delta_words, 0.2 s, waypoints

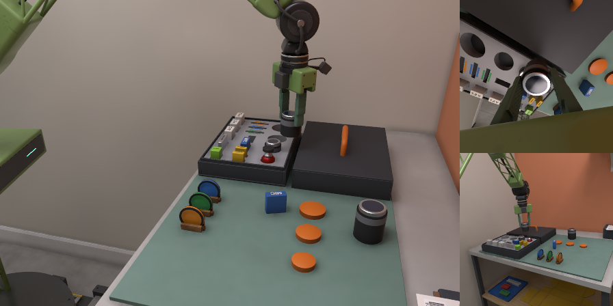R 148 372 936, 0 100 0, 49 0 -87, 49. Base. Camera 1332, 0 44 90, 100 1 0

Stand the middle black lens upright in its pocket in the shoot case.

R left 12 down 8 away 50 tipaway 0 close 10 B500500500
